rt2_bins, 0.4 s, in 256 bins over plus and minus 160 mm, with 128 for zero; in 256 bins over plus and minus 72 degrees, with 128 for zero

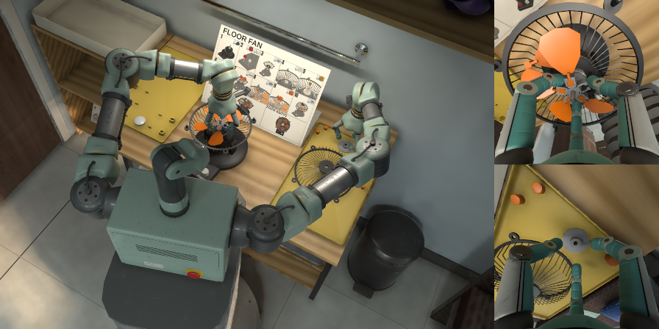R 585 -457 829, 0 0 -100, -17 -99 0, 50, tips 0 -33 147, 29 16 146, -28 16 147. L 482 -19 924, 0 0 -100, -32 -95 0, 39, tips 0 26 146, 26 -14 147, -23 -13 146. Base. Camera -461 -213 2167, 54 6 -84, 18 -98 5

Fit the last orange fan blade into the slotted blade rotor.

0 128 128 128 128 128 128 165 128 128 128 128 128 128 128 128 128 128 128 128 128 128 128 213 128 125 127 123 130 126 131 130 127 128 128 128
